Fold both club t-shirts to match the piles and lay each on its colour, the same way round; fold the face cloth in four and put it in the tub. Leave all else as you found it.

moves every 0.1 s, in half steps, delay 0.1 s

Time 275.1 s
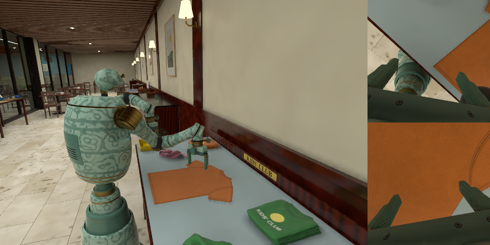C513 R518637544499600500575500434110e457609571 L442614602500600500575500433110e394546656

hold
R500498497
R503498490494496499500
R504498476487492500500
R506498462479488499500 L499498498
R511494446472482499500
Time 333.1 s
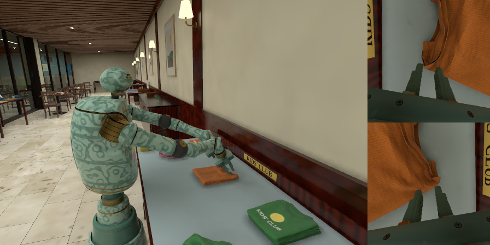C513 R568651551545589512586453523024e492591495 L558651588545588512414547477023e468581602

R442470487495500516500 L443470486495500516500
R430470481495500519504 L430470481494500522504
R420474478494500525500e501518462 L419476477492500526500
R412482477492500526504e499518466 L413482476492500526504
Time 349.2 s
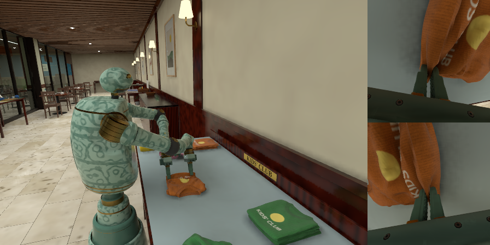C513 R509659560509594466476535591007e482593511 L474659551509594467524466409007e455576633

hold
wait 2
R500502500
hold
R499500498
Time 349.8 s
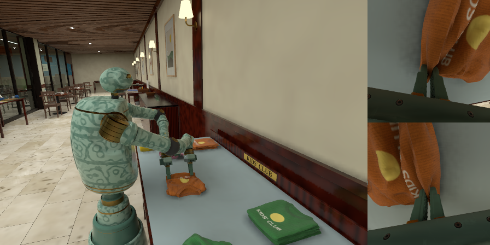C513 R509660560509594466476535591007e482593511 L474659551509594467524466409007e455576633

hold
hold
R499494508503500500500 L498496507503500500500
R496490518508500501500 L495490516504500502500
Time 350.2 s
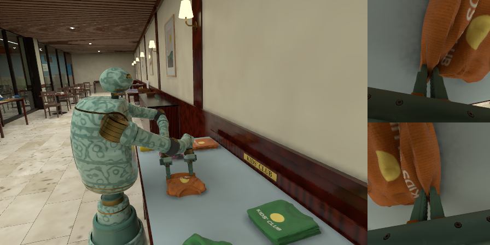C513 R509659560509594467476535591007e482593510 L474659551509594467524466409007e455576633

R492490526511500501500 L494490525508498504500
R492492529512500503500 L492492529511498504500
R492496532512500503500 L490498530512500503500
R492502532510500503500 L490502530510500503500
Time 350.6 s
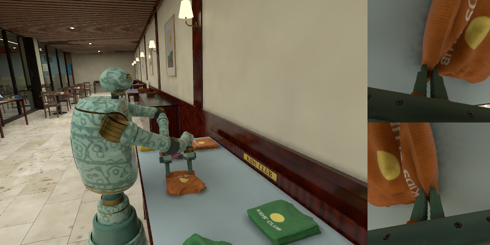C513 R507658565507596474475527593007e482592511 L472658556507596473526472407007e454573635

R489506529510498503500 L492506529510500503500
R493506523508498501500 L493506523507500502500
R497504512 L494504512506500501500
L498502504
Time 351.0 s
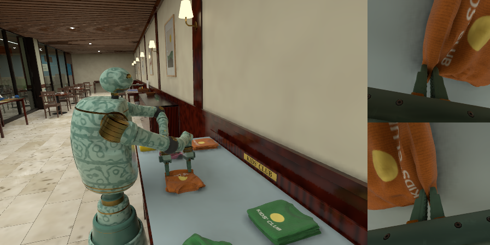C513 R506659571506598480474521594007e480592514 L471659562506598479526478406007e454571636

R498500501
hold
hold
hold
R500496500501500502522 L498496501501500502521
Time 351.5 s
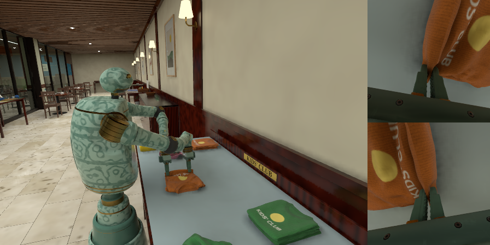C513 R506659571506598480474521594007e480592514 L471659562506598480526479406007e454571636

R498484504504502502500 L495482504504502502500
R496468508507504502507 L494464505507504502512
R499450508510504503500 L493450508510504503500
R502442506514504505504 L495442506514504505504
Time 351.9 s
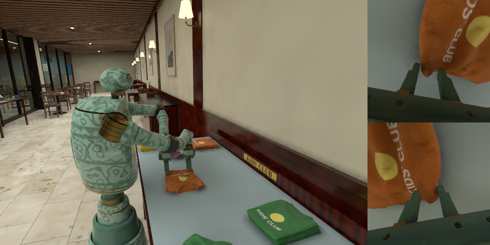C513 R505655572504599484476517596034e481591513 L470654563504598483525482405034e455568636

R501446504515506503500 L496446508515506503500
R500458500512510503500 L495458509515510503500
R500470497508518501500 L495472514510518503500
R501480492506526501500 L495480516506526501500
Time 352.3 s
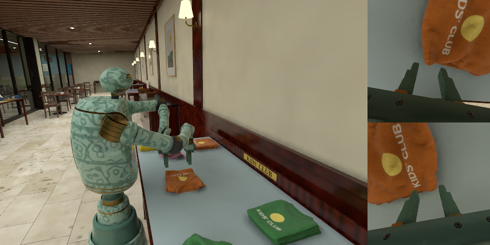C513 R506644573502600493481507598038e486590507 L469644565501600493519493402038e458557633

R502486486504530502500 L496484521503530500500
R501486479503532500500 L496486524503532500500
R502486473503534500500 L496488524503534500500
R503488468503536500500 L497490525504536499500
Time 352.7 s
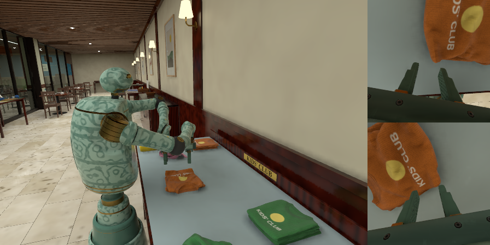C513 R506641570500600496504504600038e489589502 L468641570500600495497495400038e456554636

R505490464503536500500 L498490527504536499500
R503492462503536500500 L498490527504536499500
R501494462503538500500 L498492524504538499500
R499494463503538500500 L501494524504538499500
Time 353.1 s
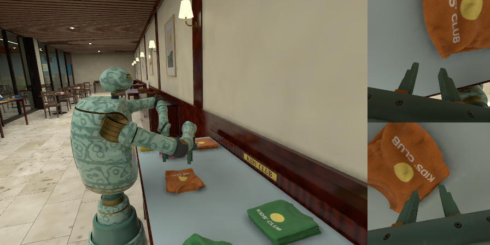C513 R507639562500600498530502595038e493590493 L468639575500600498470498405038e453552639

R499496466503538500500 L503496520503538500500
R498496471502538499500 L505496519503538500500
R495496474500538500500 L507496520503538500500
R490496475500538500500 L509496518502538499500
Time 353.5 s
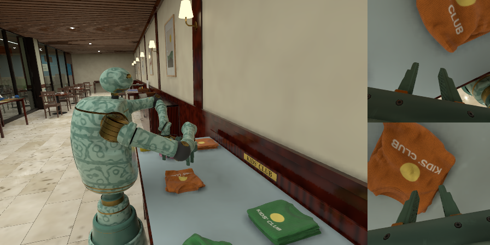C513 R507638555500600500556500583038e495590485 L469638580499600500444500417038e450552642

R488496474500538500500 L513496517500536500500
R485496474500536500500 L516496518500536500500
R482496476500534500500 L518496517500534500500
R480498477500532500500 L518498517500532500500
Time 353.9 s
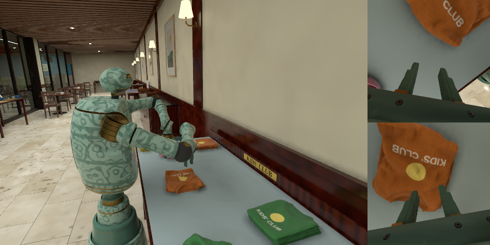C513 R504638550500600501576499565038e497588478 L472638584499600500424500435038e448552644

R480498477498532501500 L521498517500532500500
R479498479500530503500 L521498514502530499500
R480498480501528502500 L521498511502528499500
R479498483500524500500 L521498511500526500500
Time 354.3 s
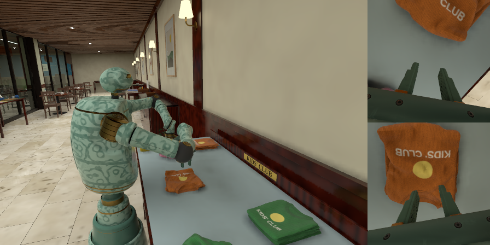C513 R500637546500600501589500546038e498587473 L476637587499600501411500453038e446552646

R481498485500522500500e499502486 L519498511500522500500
R482498486500520500500 L517498509500520500500
R485500487500520500500 L515500506500518500500
R486500488498516501500 L514500505500516500500
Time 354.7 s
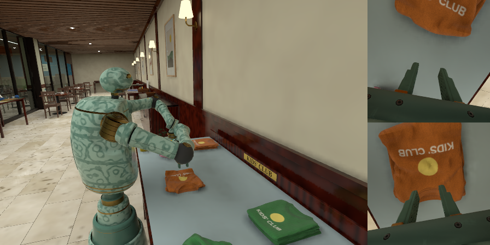C513 R496637542501600501595499531038e498587470 L481637589499600500405499469038e446553646

R491500495498508501500 L508500504
L502498503
hold
hold
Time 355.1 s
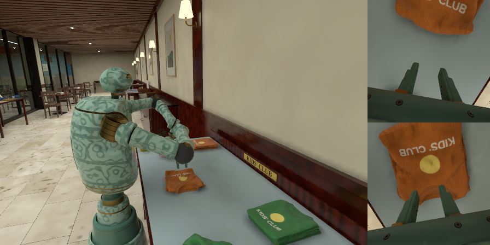C513 R495637541500600500597500526038e498586469 L482637590499600500403499474038e446554646

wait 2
R493498500500506500500 L506500501500508500500
R486498501500514500500 L513500500500514500500
R481500502500518500500 L518500501500518500500
R478500501500520500500 L518498501500520497500
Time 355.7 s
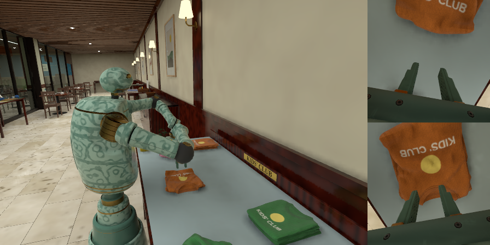C513 R494637541500600500598500521038e499586469 L483637590499600500402499479038e447554645

R477500503500522500500 L521500501500522497500
R475500504500524500500 L521502501500524500500
R472502506500526500500 L524502502500526500500
R472502506500528500500 L526500500500528500500
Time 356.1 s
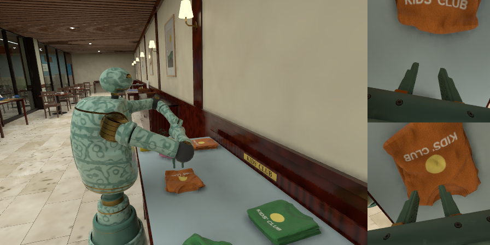C513 R489637542500600500600500505038e499585470 L488637590500600500400500495038e448555644

R472502509500530500500 L527502499500530500500
R472502509500532500500 L526502498500532500500
R474502512500534500500e498504517 L525504496499534498500
R475504514500534500503e496506518 L525504496499534498500
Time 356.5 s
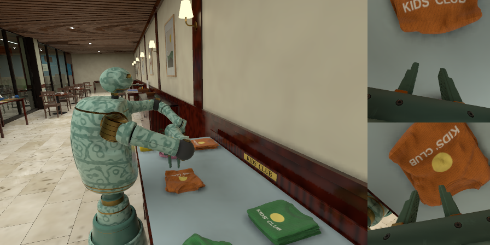C513 R483638544500600500599500483038e499583473 L494638590499600500401499517038e450557642

R475506517501534502500e499502521 L521504494500536497500
R478506517500536500500e500496523 L518504491502536499500
R482504519500538500500 L515506491500536500500
R486504521499536498500 L513506490499536498503
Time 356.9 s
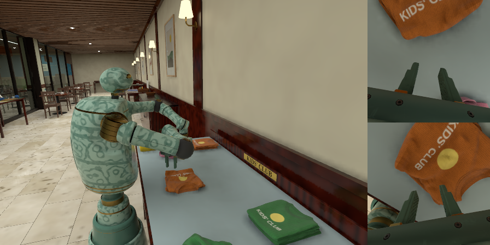C513 R478639547500600500591500458041e499584478 L498639588500600500409500542038e452560640

R486508524499536498500 L509508488498538497500
R486510524499536498500 L510510487498538497500
R487512525499536498500 L511512484498536497500
R488514524498536497500 L509514483498534497500
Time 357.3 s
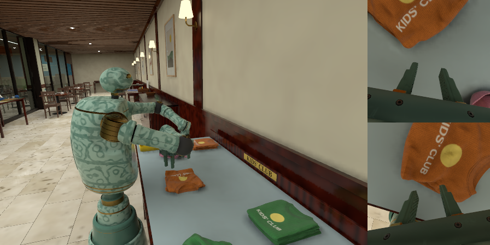C513 R475641552501600498576498436041e498583484 L501641586501600498424502565041e453563638

R490514526498534497500 L508516484499534498500
R490514526499532498500e488510530 L508516484499532498500
R490516526499530498500 L508516484496530498500
R488518524499530498500 L505516484496528498500
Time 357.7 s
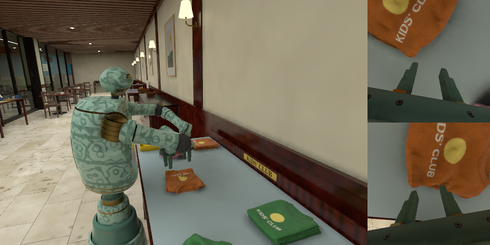C513 R473644558502600496558496418041e496583492 L503644583502600497443504582041e455567636

R491516525499528498500 L505516484499528498500
R491514525499526498500 L506514485499526498500
R491514522499522498500 L506514485499522498500
R492514519499520498500 L502514486499520498500
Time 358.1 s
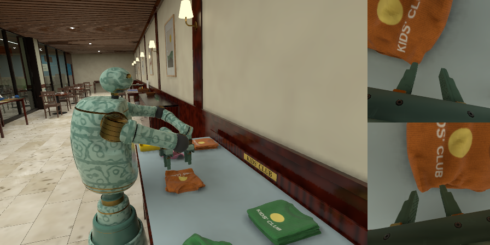C513 R471648563502600494540494408041e494584498 L504648579502600494460506592041e456571633

R495512516500518497500 L501512489499518498500
R495508514502514499500 L503508490499516498500
R496504508500508500500
L500502497
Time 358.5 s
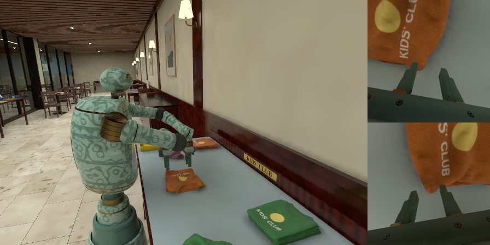C513 R470650567502600493527493404041e491585502 L505651577502600493473507596041e457573631

hold
hold
R502510496500502500500 L499508496
R504522495499506498500 L501520492497498500500
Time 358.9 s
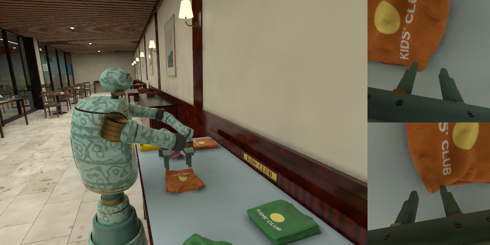C513 R470651567502600493526493404041e491585503 L505651576502600493474507596041e457574631

R504532492497508500500 L501530489496496498500
R504536492496506498500 L504532489496496498500
R504534492496506498500 L503530490
R502526493499506498500 L503524490499498498500
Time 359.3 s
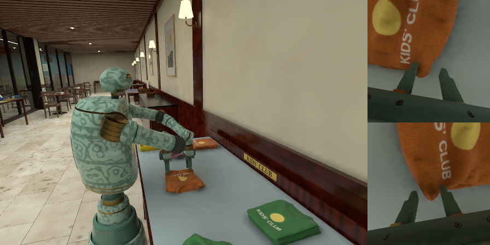C513 R471657566502600491521491403041e490588502 L506657575502600491472510596041e457578629

R502514496 L501514494499498498500
hold
hold
hold
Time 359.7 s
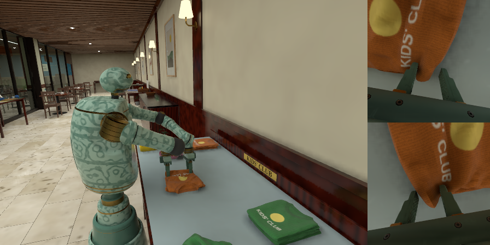C513 R471661565503599490519490402041e489590502 L506660573503599490471511595041e457580628

hold
R499500498
R499502498 L499502498
R499504498 L499506498
R500504500 L499506498
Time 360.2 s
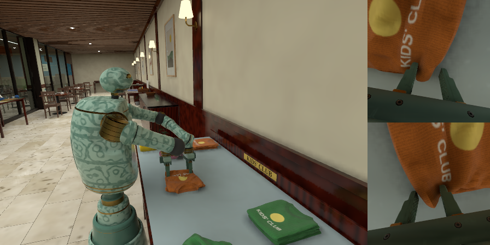C513 R471661565503599490519490402041e489590502 L506660573503599490471511595041e457580628

R500504500 L500506500
L500506500
R499504498 L500506500
R499504498 L500506500
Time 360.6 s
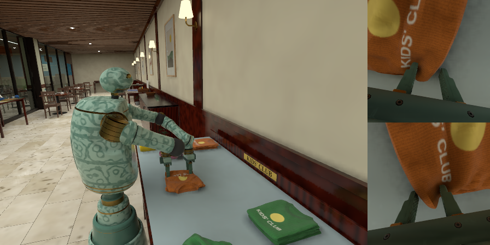C513 R471662565503599490519490402041e489591502 L506662573503599490471511595041e457581627

R500506500
R500504500 L499502498
L499504498
R499502498
R500504500
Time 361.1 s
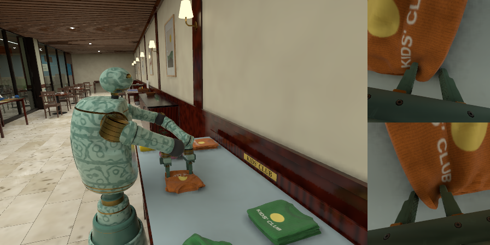C513 R471663565503599490519490402041e488591502 L506662573503599490471511595041e457582627

L499504498
hold
hold
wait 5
R499504498500500500492 L499504498501500502492
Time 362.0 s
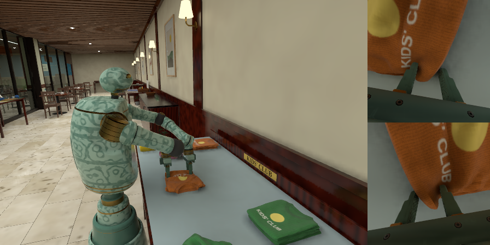C513 R471663565503599490519490402041e488591502 L506662573503599490471511595041e457582627

R500504497 L500504497
R501502494501500502490 L500504497500500500490
R501504494501500502490 L500504497500500500490
R500504497500500500494 L500506497501500502494
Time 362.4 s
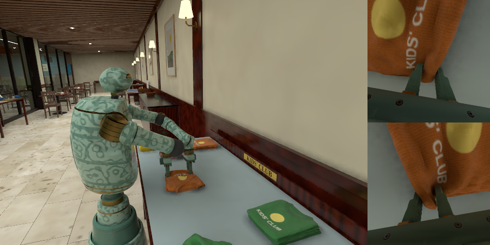C513 R471663564503599490519490402024e489591501 L507662572503599489472511595024e457582627

R501504494 L499506496
R501504494500500500492 L499506496502500499491
R501504494
R502504493501500502495 L500506497501498502495
